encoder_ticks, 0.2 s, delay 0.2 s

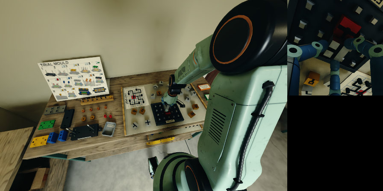R joints 6 19 127 5 28 -102, 368 -34 65, 0 3 -100, -2 100 3, 32, tips 0 -21 146, 22 13 146, -22 12 146. Torso joints 290. Base. Camera 44 197 682, 58 -11 -80, -18 -98 0
2116,2266,3488,2103,2362,892,32,0,-21,146,22,13,146,-22,12,146,290,0,0,2048

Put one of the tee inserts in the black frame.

2117,2275,3491,2105,2351,889,40,0,-26,146,27,15,147,-26,15,147,290,0,0,2048
